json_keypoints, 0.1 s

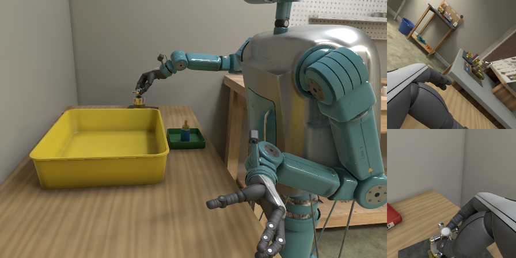R 509 -530 108, 56 32 -76, 49 -87 0, 11, tips 16 27 125, 16 64 126, 6 44 75. L 362 399 78, 88 46 -13, 47 -87 17, 96, tips 15 12 123, 21 -106 124, 4 -106 125. Base. Camera 522 797 390, -18 -93 -33, -98 18 4
{"right": {"points": [441.3, -568.6, 199.8, 500.9, -516.8, 108.1, 516.2, -544.0, 108.0], "thumb": [15.7, 27.4, 124.6], "index": [15.6, 63.7, 125.7], "middle": [6.2, 43.5, 74.6]}, "left": {"points": [256.6, 344.6, 93.3, 389.7, 349.2, 87.7, 334.8, 449.6, 68.4], "thumb": [15.1, 11.9, 123.1], "index": [21.2, -105.6, 124.3], "middle": [4.1, -106.2, 125.3]}, "base": [0.0, 0.0, 0.000]}

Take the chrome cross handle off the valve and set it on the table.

{"right": {"points": [441.3, -568.5, 199.7, 503.7, -521.6, 107.9, 513.5, -539.0, 107.9], "thumb": [15.1, 31.1, 124.5], "index": [15.7, 59.7, 125.6], "middle": [5.8, 43.6, 74.7]}, "left": {"points": [256.4, 344.8, 93.2, 389.5, 349.3, 87.8, 334.7, 449.7, 68.4]}, "base": [-0.1, 0.1, 0.000]}
